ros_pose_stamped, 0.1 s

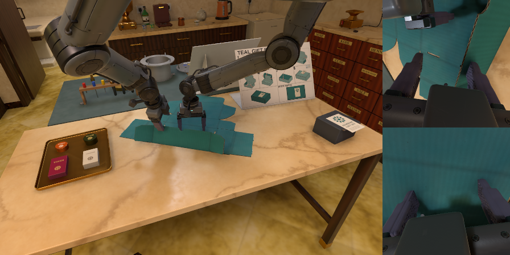R 420 -84 815, 0 0 -100, -66 -75 0, 94. L 481 24 882, 21 -37 -91, -45 79 -42, 70. Base. Camera -209 485 1402, 61 -55 -57, -69 -72 -4
right_pose: {position: {x: 0.4198, y: -0.0838, z: 0.8148}, orientation: {x: 0.936, y: -0.353, z: 0.003, w: 0.000}}
right_gripper: {position: 0.0938}
left_pose: {position: {x: 0.4807, y: 0.0240, z: 0.8822}, orientation: {x: -0.253, y: 0.943, z: -0.209, w: 0.056}}
left_gripper: {position: 0.0700}
base: {forward: 0.0000, left: 0.0000, turn_left: 0.000}

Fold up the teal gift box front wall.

right_pose: {position: {x: 0.4137, y: -0.0866, z: 0.8048}, orientation: {x: 0.934, y: -0.357, z: 0.001, w: 0.000}}
right_gripper: {position: 0.0940}
left_pose: {position: {x: 0.4665, y: 0.0475, z: 0.8875}, orientation: {x: -0.253, y: 0.943, z: -0.209, w: 0.055}}
base: {forward: -0.0001, left: 0.0000, turn_left: 0.000}
